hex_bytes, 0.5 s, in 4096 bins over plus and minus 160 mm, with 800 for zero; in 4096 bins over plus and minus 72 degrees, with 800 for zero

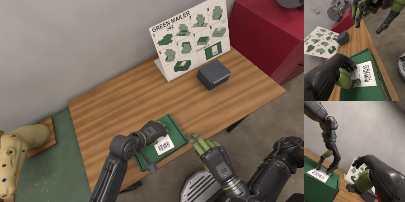R 61 571 103, -41 58 70, -28 -81 51, 59, tips 14 10 124, 24 84 125, 6 84 125, -10 41 66, -21 39 59. L -75 642 152, 3 100 3, -71 4 -70, 31, tips 13 -23 125, 21 -69 125, 4 -69 125, -13 -70 122, -27 -72 109. Base. Camera 729, -15 88 46, 99 17 0

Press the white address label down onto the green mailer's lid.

7F680180F80080080061E80080080080080080080080080080080080080080080092F84473A800800800B387FE8087FC800800800800800800800800800800800800800800800
